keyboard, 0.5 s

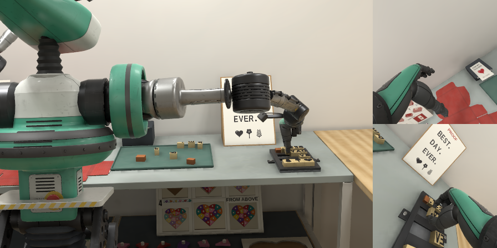R 326 503 1625, 10 97 22, 0 -22 97, 11, tips 16 29 124, 16 64 126, 7 45 63, -10 42 56, -22 42 51. L -406 150 1785, 0 100 0, -1 0 -100, 96, tips 15 12 123, 21 -106 124, 4 -106 125, -13 -107 122, -28 -104 102. Base. Camera 551, -1 25 97, 100 4 0

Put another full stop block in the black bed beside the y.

R> a1 f7 s4 k5 x11
